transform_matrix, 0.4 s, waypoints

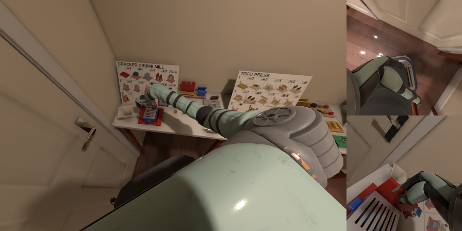R 546 -71 961, 12 9 -99, 59 80 14, 6, tips 13 30 104, 18 47 105, 3 49 105. L 161 205 618, 53 -68 -51, 27 -43 86, 81, tips 13 10 103, 18 -89 104, 3 -90 105. Base. Head -29 57. Camera 54 -33 1563, 47 -26 -84, -48 -88 0
right matrix: -0.801 0.587 0.116 0.546 0.597 0.797 0.092 -0.071 -0.039 0.143 -0.989 0.961; gripper: 0.006; thumb: 0.013 0.030 0.104; index: 0.018 0.047 0.105; middle: 0.003 0.049 0.105
left matrix: 0.803 0.269 0.532 0.161 0.594 -0.433 -0.678 0.205 0.048 0.860 -0.508 0.618; gripper: 0.081; thumb: 0.013 0.010 0.103; index: 0.018 -0.089 0.104; middle: 0.003 -0.090 0.105
base: 0.000 0.000 0.000
head: -0.499 0.999

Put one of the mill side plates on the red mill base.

right matrix: -0.801 0.587 0.117 0.546 0.597 0.797 0.092 -0.071 -0.039 0.144 -0.989 0.961; gripper: 0.009; thumb: 0.013 0.028 0.105; index: 0.018 0.049 0.105; middle: 0.003 0.050 0.105
left matrix: 0.803 0.269 0.532 0.161 0.594 -0.434 -0.677 0.205 0.049 0.860 -0.508 0.618
